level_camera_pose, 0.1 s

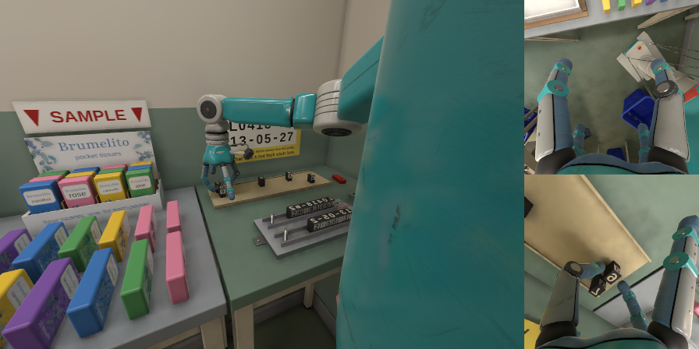R -118 245 517, 0 100 -1, -89 -1 -45, 30, tips 0 -22 123, 96 0 109, 0 21 123, -96 0 108. L -351 -62 -95, 0 100 0, 50 0 86, 126, tips 0 73 123, 73 0 123, 0 -73 123, -73 0 123. Base. Head -60 22. Camera 284, 0 37 93, 100 0 0
R471561379500600499411499455030t500500500i500500500m500500500r500500500 L412485226500600500550500586126t500500500i500500500m500500500r500500500 B500500500 E500500

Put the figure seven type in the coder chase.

R471562379500600499411499455030t500501500m500499500
